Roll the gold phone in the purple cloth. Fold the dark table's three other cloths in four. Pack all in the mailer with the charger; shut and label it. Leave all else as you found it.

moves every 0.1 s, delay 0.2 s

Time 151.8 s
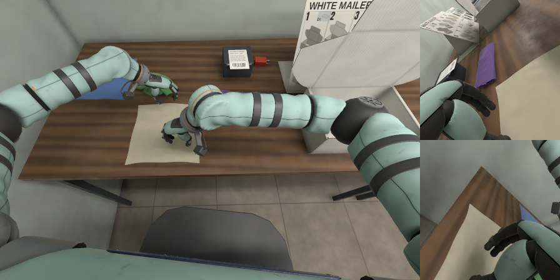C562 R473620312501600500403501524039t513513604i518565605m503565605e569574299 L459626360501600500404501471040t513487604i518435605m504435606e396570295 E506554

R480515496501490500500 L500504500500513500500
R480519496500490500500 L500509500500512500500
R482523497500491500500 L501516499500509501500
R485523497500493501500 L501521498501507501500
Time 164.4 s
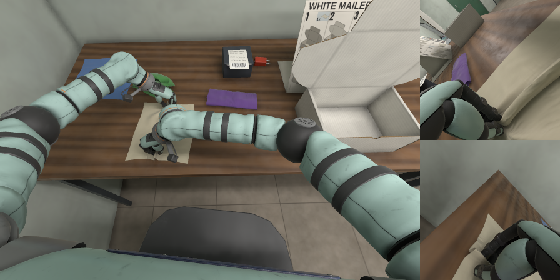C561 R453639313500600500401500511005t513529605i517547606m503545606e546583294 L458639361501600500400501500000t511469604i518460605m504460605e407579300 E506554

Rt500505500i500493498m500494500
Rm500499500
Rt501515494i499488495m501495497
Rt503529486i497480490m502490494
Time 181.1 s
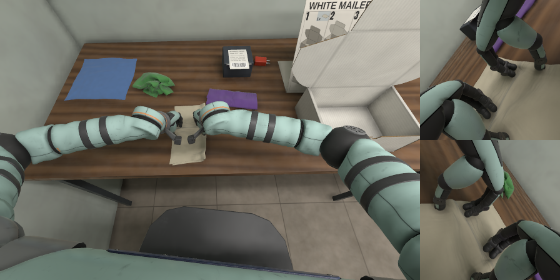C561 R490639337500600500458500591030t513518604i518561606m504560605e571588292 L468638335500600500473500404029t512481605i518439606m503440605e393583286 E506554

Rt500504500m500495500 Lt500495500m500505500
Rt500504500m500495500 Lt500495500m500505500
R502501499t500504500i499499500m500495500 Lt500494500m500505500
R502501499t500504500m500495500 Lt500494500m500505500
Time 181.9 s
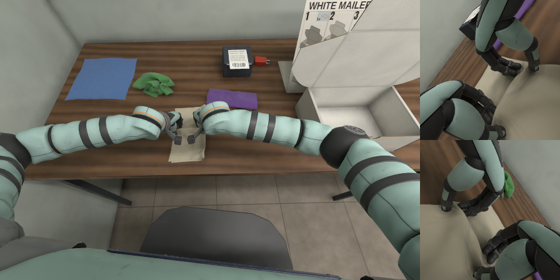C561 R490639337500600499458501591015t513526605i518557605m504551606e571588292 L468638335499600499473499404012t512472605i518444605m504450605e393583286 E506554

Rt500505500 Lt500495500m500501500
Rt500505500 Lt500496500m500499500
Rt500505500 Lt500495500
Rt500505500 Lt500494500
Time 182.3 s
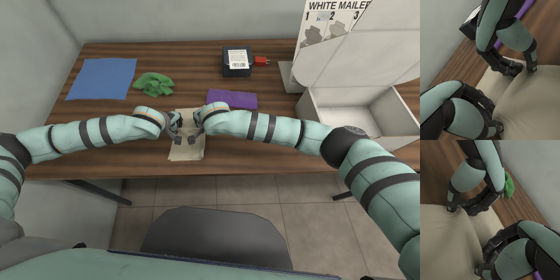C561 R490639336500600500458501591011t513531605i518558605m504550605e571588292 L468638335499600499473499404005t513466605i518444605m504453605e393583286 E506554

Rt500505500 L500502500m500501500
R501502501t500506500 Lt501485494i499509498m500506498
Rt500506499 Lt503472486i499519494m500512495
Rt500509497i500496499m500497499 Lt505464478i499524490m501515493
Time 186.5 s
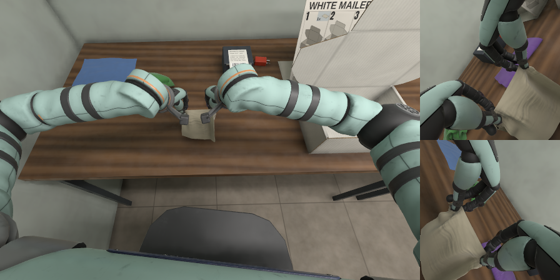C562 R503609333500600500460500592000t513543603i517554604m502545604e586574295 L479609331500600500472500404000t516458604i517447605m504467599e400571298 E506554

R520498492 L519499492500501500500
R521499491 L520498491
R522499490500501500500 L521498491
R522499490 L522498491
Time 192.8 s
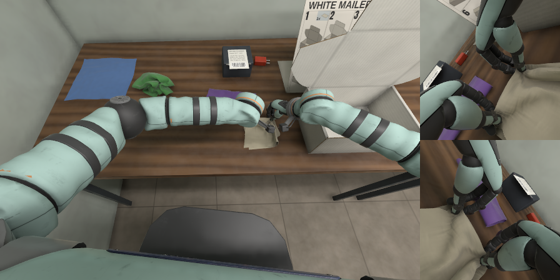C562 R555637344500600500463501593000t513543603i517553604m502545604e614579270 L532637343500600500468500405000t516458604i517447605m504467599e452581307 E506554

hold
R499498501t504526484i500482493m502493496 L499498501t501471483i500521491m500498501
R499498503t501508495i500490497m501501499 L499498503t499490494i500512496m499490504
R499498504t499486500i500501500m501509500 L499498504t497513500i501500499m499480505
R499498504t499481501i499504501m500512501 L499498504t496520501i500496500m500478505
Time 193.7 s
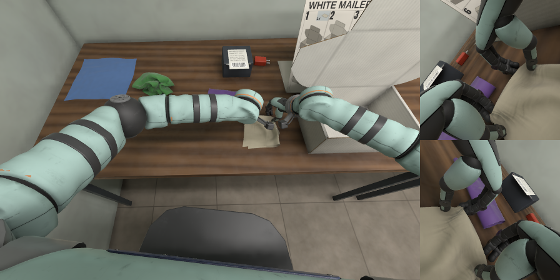C562 R555636347500600499463501593023t512522604i517557605m504558605e613579272 L532636346500600500468500405024t512478604i518442605m504441605e452580307 E506554

R499498504m500499500 L498498504
R499498503 L499498503
R499498501
hold
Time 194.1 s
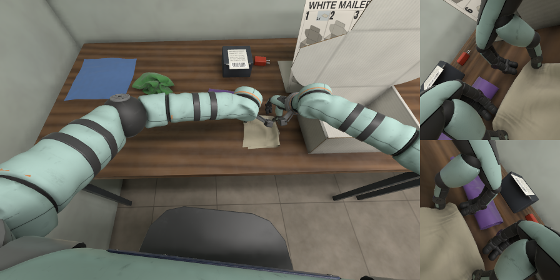C562 R555636349500600499463501593024t513521604i517558605m504558605e612579273 L532636348500600500468500405025t513479604i518442605m503442605e452580307 E506554

hold
R499495500 L499495500
R499490501 L499490501
R499484501 L499484502
R499479502 L499480502
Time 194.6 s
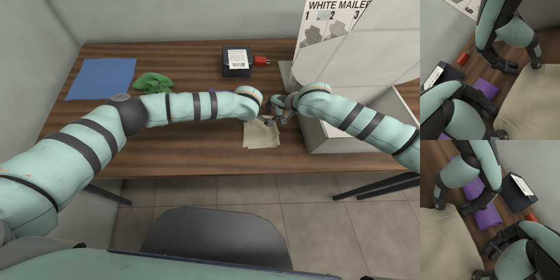C562 R555635349500600500463501593024t513521604i517558605m504557605e612578273 L532635348500600500468500405025t513479604i518442605m503442605e452579308 E506554

R499482502 L498482502
R499488501 L499488501
R499493500 L499493500
R499496499
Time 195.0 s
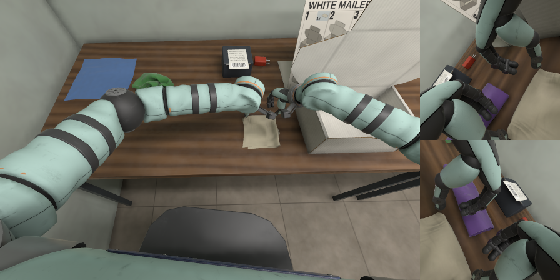C562 R555628350500600500463501593024t513521604i517558605m504557605e613575275 L532628350500600500468500405025t513479604i518442605m503442605e452576309 E506554

hold
hold
R499496497 L495496500500499500500t500503500i500497500m500497500e497495502
R498493495 L488492501t500508500i500492500m500492500
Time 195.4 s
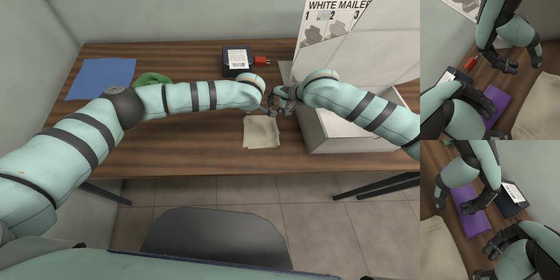C562 R555627351500600500463501593024t513521604i517558605m504557605e613575275 L532628350500600500468500405025t513479604i518442605m503442605e452576309 E506554

R496488492500499500500 L478486502500499500500
R495484489 L470482503500498500500
R494482487500499501500 L465480505500497500500
R492482486500498501500 L463480506499497500500
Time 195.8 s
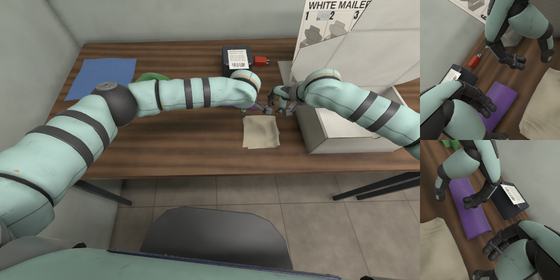C562 R554624348500600500463500593024t513521604i517558605m504557605e614573274 L525624351500600500470500405038t512486604i518435605m503435605e443573311 E506554

R491483487 L462481506499497500500
R491484488500499500500 L461485506500497500500
R490486490 L461490507500497500500
R489488491500498500500 L461493507500497500500e470491495
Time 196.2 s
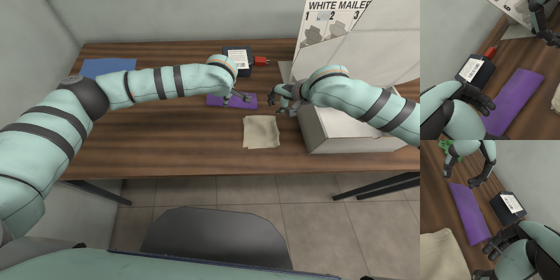C562 R551617343499600500461500592024t513521604i517558605m504557605e617569273 L509616354500600500474500403040t512487604i518434605m503434605e428570311 E506554

R488489492500497500500 L461496507
R487490492500497500500 L461498507499498501500
R486491492500497500500 L461499508
R485490493500497500500 L462499508500499500500
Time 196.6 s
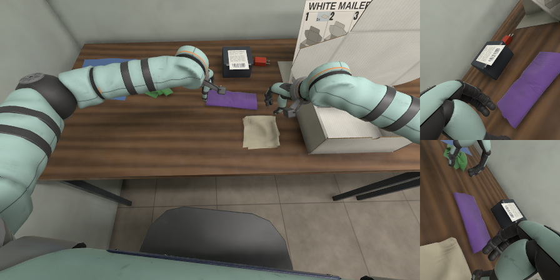C561 R546613339499600500458499591024t513521604i517558605m504557605e616568274 L492614357500600500478500403040t512487604i518434605m503434605e414567308 E506554

R484491493500497500500 L460499509501498500500
R483491492500497500500 L460499509500498500500
R482491492500496500500 L461499509
R482492493500497500500 L461499509500498500500
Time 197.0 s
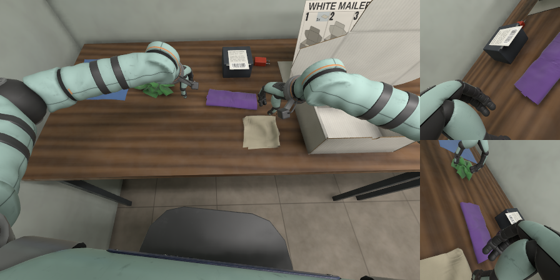C561 R538609336500600500453499588024t513521604i517558605m504557605e614567278 L472614362500600500481500402040t512487604i518434605m503434605e402565302 E506554

R480493493500497500500 L460499509
R479493493500497500500 L460499509500498500500
R478493493500497500500 L460499510
R478494494500497500500 L460500510500499501500
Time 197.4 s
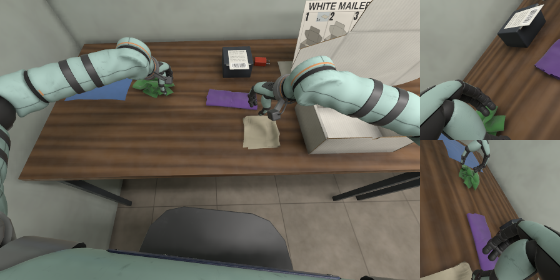C561 R531606334500600500449500586024t513521604i517558605m504557605e610567282 L457614366501600500483500402040t512487604i518434605m503434605e393562296 E506554

R477495494500497500500 L460499511500498501500
R476496494500497500500 L460500511500498500500
R477496495500497500500 L462500510501498500500
R479497496500497501500 L466499509e493494494
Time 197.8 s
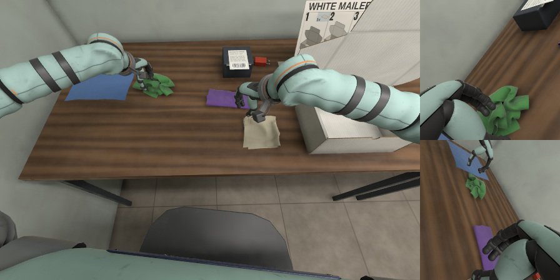C561 R519604331500600500445500584024t513521604i517558605m504557605e603568288 L437615371500600499485499401040t512487604i518434605m503434605e387560291 E506554

R484498496 L475499506
R490498497500499500500 L485499504
R496498498500499500500 L494499501500499500500
L499498499
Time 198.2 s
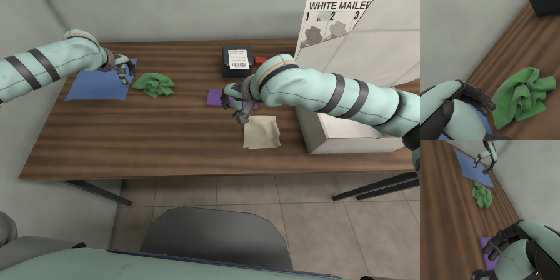C562 R513604330500600500443500582024t513521604i517558605m504557605e598568291 L426615374500600500486500401040t512487604i518434605m503434605e385557288 E506554

hold
hold
hold
hold
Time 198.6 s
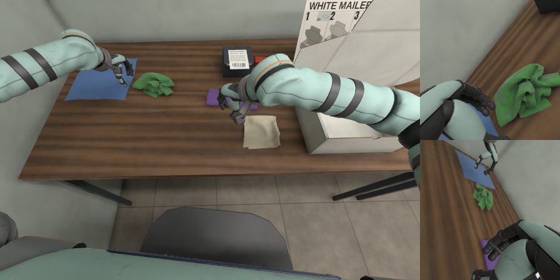C562 R512604330500600500442500582024t513521604i517558605m504557605e597568291 L424615375500600500487500401040t512487604i518434605m503434605e385557288 E506554

R502499499 L502498499
L503498499
R502499499
hold
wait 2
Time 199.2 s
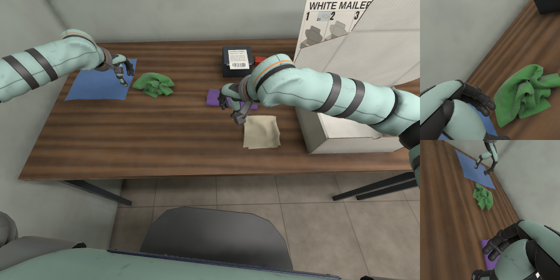C562 R512604330500600500442500582024t513521604i517558605m504557605e598568291 L425615375500600500487500401040t512487604i518434605m503434605e385558289 E506554

L506498497500498500500
L512499495499496500500
L520501493498492500500
L526502493497489500500
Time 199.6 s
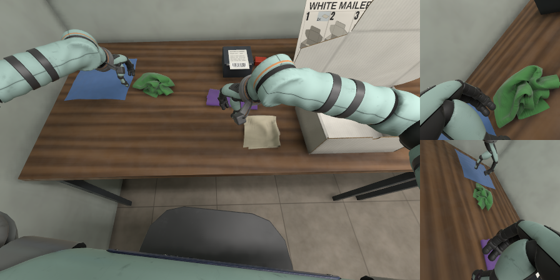C562 R512604330500600500442500582024t513521604i517558605m504557605e598568291 L427616374501600499490499400040t512487604i518434605m503434605e385558289 E506554

L527504493497487500500
L526507494497486500500
L522509495497486500500
L519510496497486500500
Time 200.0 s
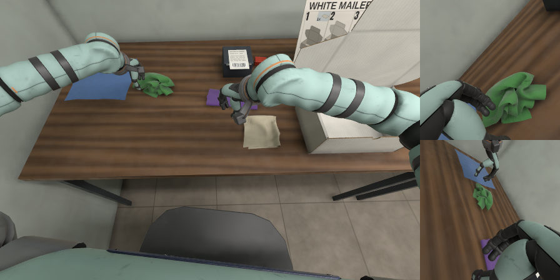C562 R512604330500600500442500582024t513521604i517558605m504557605e598568291 L438618371501600495509495401040t512487604i518434605m503434605e391561294 E506554

L515512497497486500500
L511514498497487500500
L506515500497489500500
L502516500498492500500
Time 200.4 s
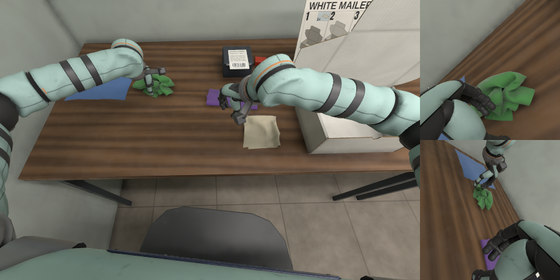C562 R512604330500600500442500582024t513521604i517558605m504557605e598568291 L445625370503599490530490405040t512487604i518434605m503434605e398565299 E506554

L500518502
L498520504
L498516503
L499510502
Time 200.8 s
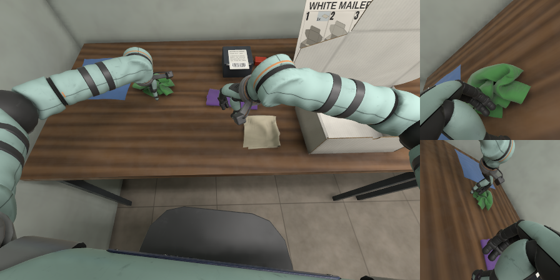C562 R512604330500600500442500582024t513521604i517558605m504557605e598568291 L445634372504599488537488408040t512487604i518434605m503434605e403570301 E506554

L499504501
hold
hold
hold
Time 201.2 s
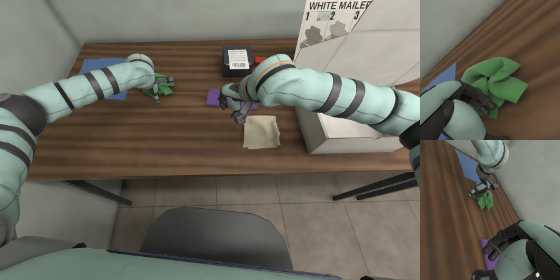C562 R512604330500600500442500582024t513521604i517558605m504557605e598568291 L445637373504599489537488408040t512487604i518434605m503434605e404572300 E506554

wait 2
L500500499
L500501499500499500500
L500501499
L500501499
hold
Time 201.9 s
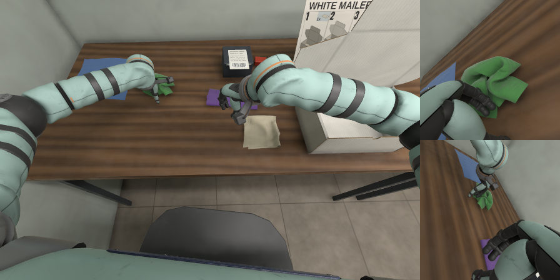C562 R512604330500600500442500582024t513521604i517558605m504557605e598568291 L444638373504599489537488408040t512487604i518434605m503434605e404572300 E506554

hold
hold
hold
L501500499
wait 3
L502500495
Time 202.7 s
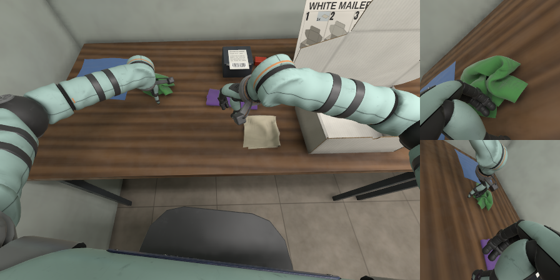C562 R512604330500600500442500582024t513521604i517558605m504557605e598568291 L445638373504599489537488408040t512487604i517435605m503434605e404573301 E506554

L503500491
L505500485
R500498499 L508500479
L509500475
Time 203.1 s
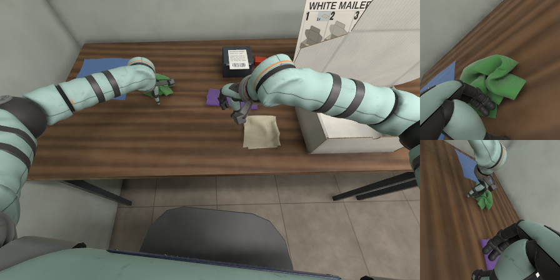C562 R512604330500600500442500582024t513521604i517558605m504557605e597568291 L446638370504599489537488408041t512487604i518434605m503434605e403573300 E506554

L510500474
L510500475
L508500477
L506500483i501501500
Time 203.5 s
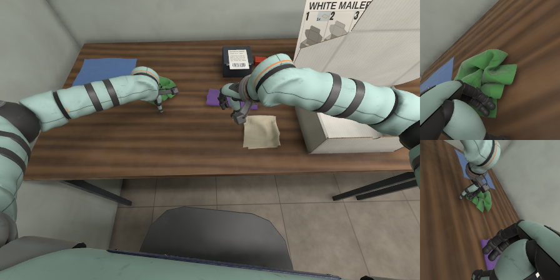C562 R512604330500600500442500582024t513521604i517558605m504557605e597568291 L450638360504599489537489408041t512487604i518434605m503434605e400574297 E506554

L504500488
L503500493
hold
hold
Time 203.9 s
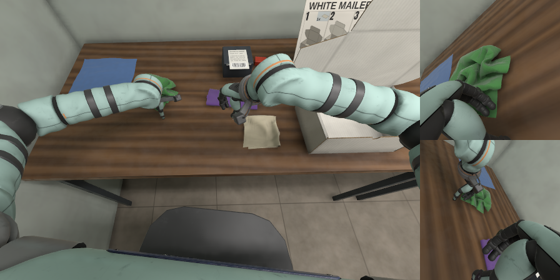C562 R512604330500600500442500582024t513521604i517558605m504557605e597568291 L452638355504599489537489408041t512487604i518434605m503434605e399574296 E506554

Li499501500
L500498499500500500500t500498500i499503500m500502500
L500496499t501493500i499504500
L500493499t500498500i500502500
L500491501t501492500i500504500m500502500
L499491504502500501500t500502500i500499500m500501500
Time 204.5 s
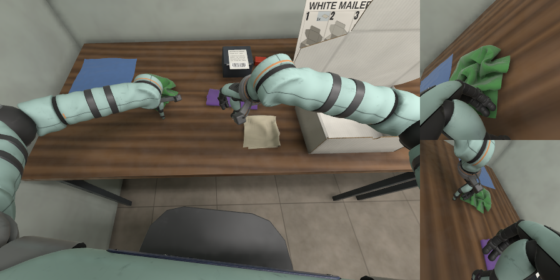C562 R512604330500600500442500582024t513521604i517558605m504557605e597568291 L452637354504599489537488408034t513483604i517437605m503436605e398573296 E506554

L497494507503500501500
L495497511504499501500
L493498514505499502500
L492498515505500502500
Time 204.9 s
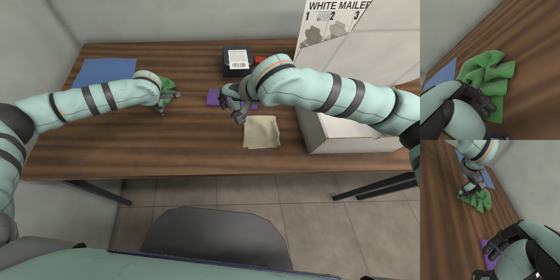C562 R512604330500600500442500582024t513521604i517558605m504557605e597568291 L451635357503600492538491408035t513484604i517437605m504437605e398573296 E506554

L493498512504500501500
L495498508503499501500
L498498504
hold
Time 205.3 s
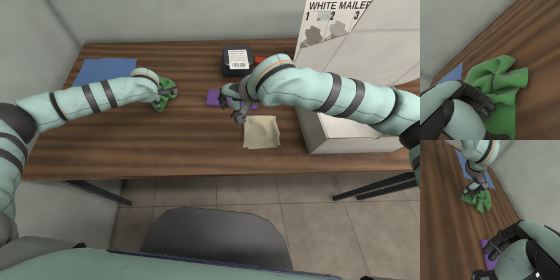C562 R512604330500600500442500582024t513521604i517558605m504557605e598568291 L447635364501600499539498408036t513485604i517436605m504437605e399573297 E506554

hold
hold
L500501499
L500505499
L500507499
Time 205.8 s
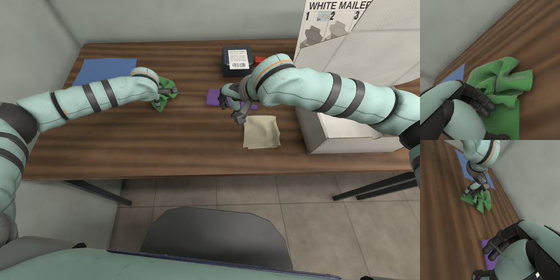C562 R512604330500600500442500582024t513521604i517558605m504557605e597568291 L447635365501600499539499408036t513485604i517436605m504437605e399573297 E506554

L500507499
L500507499
L500507498
L501505498
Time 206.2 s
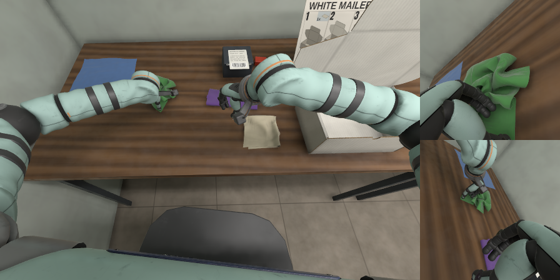C562 R512604330500600500442500582024t513521604i517558605m504557605e597568291 L447638365501600499539499408036t513485604i517436605m504437605e400575297 E506554

L501503498m500499501
L500502499
L500502499
Li501500501
